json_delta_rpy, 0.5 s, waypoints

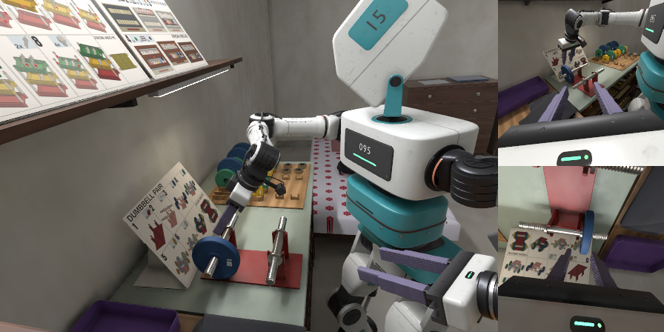R 566 -71 216, 49 -28 -82, 49 87 0, 48. L 325 286 285, 36 -88 -30, -93 -38 0, 64. Base. Camera 638 640 695, -22 -89 -40, -96 28 -10

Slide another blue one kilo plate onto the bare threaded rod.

{"right": {"position": {"x": -61.7, "y": -191.5, "z": 9.4}, "rotation": {"roll": 1.5, "pitch": 2.7, "yaw": -0.5}}, "left": {"position": {"x": 0.2, "y": -0.5, "z": 0.0}, "rotation": {"roll": 0.1, "pitch": 0.0, "yaw": 0.0}}, "base": {"forward": 0.0, "left": -0.1, "turn_left": 0.0}}
